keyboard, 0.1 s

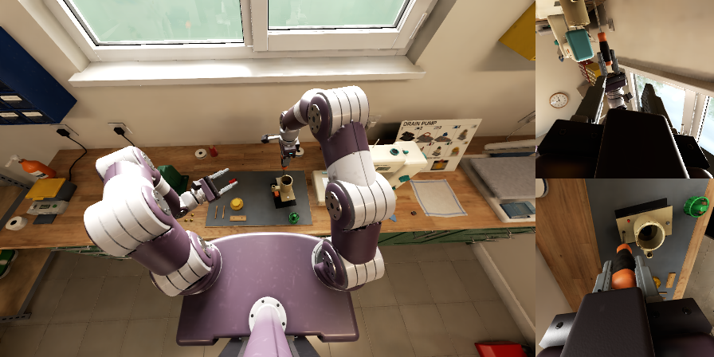R 77 633 477, -1 100 2, 16 2 -99, 31. L -153 626 380, 79 7 62, -56 -35 75, 54. Base. Camera 889, 0 86 52, 100 0 0

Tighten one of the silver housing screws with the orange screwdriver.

R> e7 x30
